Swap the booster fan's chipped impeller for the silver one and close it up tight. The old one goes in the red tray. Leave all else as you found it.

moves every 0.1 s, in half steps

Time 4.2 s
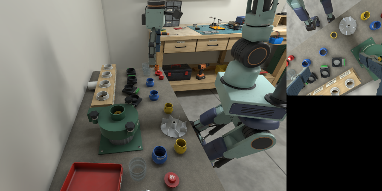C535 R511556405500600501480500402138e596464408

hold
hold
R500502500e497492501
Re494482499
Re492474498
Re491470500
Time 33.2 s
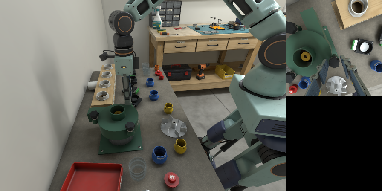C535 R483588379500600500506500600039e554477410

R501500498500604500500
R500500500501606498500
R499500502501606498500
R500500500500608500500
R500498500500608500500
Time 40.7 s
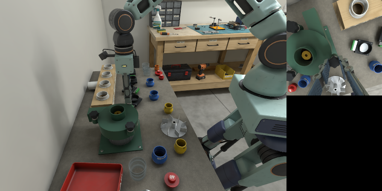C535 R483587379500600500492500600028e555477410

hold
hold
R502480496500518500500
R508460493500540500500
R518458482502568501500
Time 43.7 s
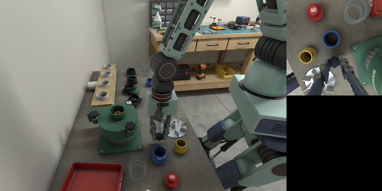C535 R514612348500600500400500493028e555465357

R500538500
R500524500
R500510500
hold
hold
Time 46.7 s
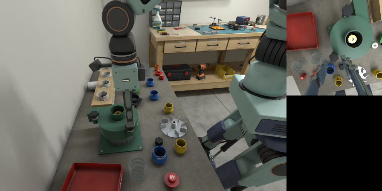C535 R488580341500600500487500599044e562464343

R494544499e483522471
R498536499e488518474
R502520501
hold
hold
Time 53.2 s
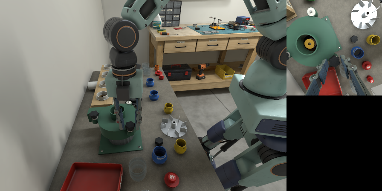C535 R487588341500600500599500485040e551467373

R500500500501606498500
R498500499500606500500
R500498500500606500500
R502500501501608498500
R500500500501608498500
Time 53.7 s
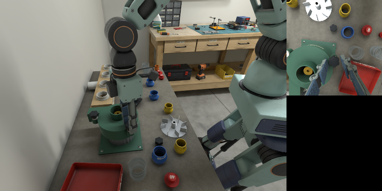C535 R487588341500600500539500408040e553465365

R500500500501606498500
R500500500500604500500
R500500500502608501500
R500500500503608499500
R500500500501606498500
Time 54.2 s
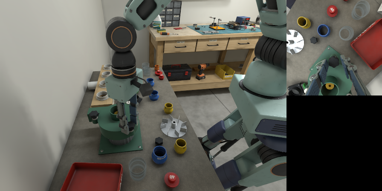C535 R487588341500600500443500418040e555465356

R500500500500606500500
R500500500500606500500
R500500500500606500500
R499500502501606498500
R500500500501606498500e504504478
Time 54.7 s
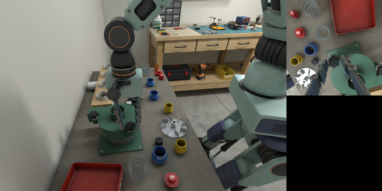C535 R487587341500600500400500504040e557465349

R500500500502606501500
R502500501502608501500
R501500498501608498500
R500500500501606498500
R499500502500606500500
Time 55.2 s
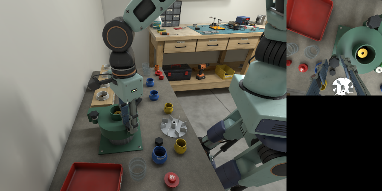C535 R487587341500600500451500587040e558467341

R500500500500600500500
R500500500501562498500
R500502500500522500500e504506484
R500500500
hold
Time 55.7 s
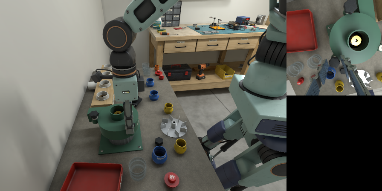C535 R487587341500600499487501599040e560468336

R500500500503498499460
hold
R500500500500500500500
hold
hold
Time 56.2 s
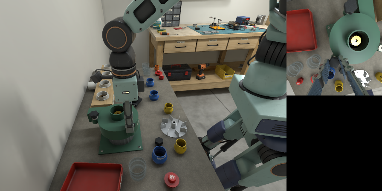C535 R487587341500600500487500599029e560469336

hold
R500500500500492500500
R500500500500454500500
R500500500498414499500
R500500500497398501500
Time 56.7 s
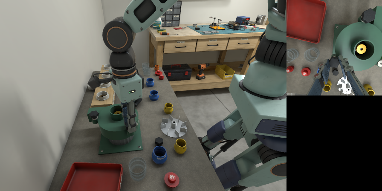C535 R487587341500600501446500584029e559468339

R500500500497394501500
R500500500498392499500
R500500500498394499500
R499500502498394499500
R499500502498396499500
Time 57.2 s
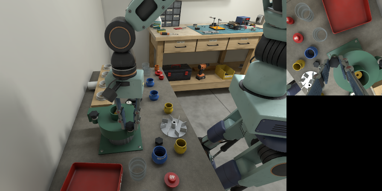C535 R487587341500600501400500499029e558466347

R497500501498392499500
R497500501498394499500
R497500501498394499500
R497500501498392499500
R497500501498392499500
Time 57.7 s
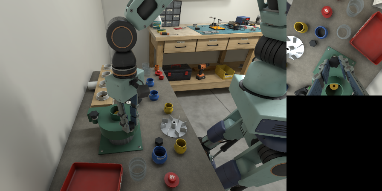C535 R487587341500600500448500415029e556465355

R497500501497394501500
R496500500497392501500
R496500498497394501500
R496500498497394501500
R496500498497394501500
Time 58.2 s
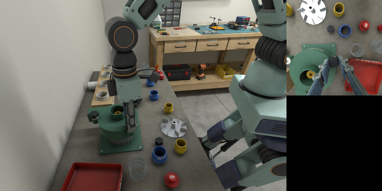C535 R487587341500600501545501411029e554465363

R496500498497392501500
R496500498497392501500
R496500498497394501500
R497500496496394500500
R497500496496392498500
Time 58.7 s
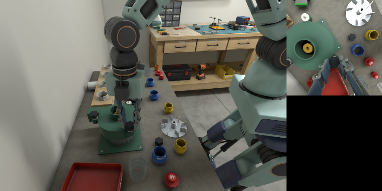C535 R487588341500600501600501491029e552466371

R497500496498394499500
R499500497498394499500
R499500497498394499500
R499500497498394499500
R499500497498394499500
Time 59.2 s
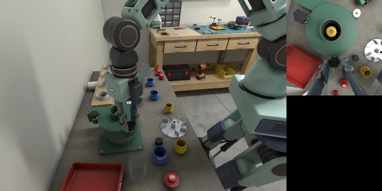C535 R487588341499600501560500580029e550469379

R499500497498392499500
R499500497498394499500
R499500497498394499500
R501500498498400499500
R501500498498438499500
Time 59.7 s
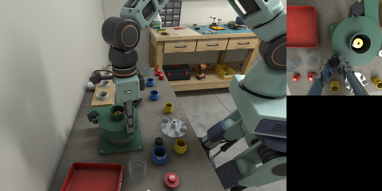C535 R487588341500600500470499595029e547474388

R500500500498478499500
hold
hold
R500500500498500499511
hold
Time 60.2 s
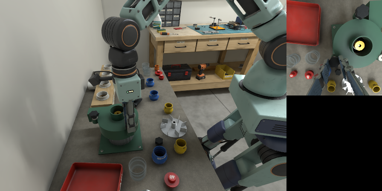C535 R487588341500600500466500594029e546474389

hold
hold
R500500500500508500500
R500500500500546500500
R501500498501586498500
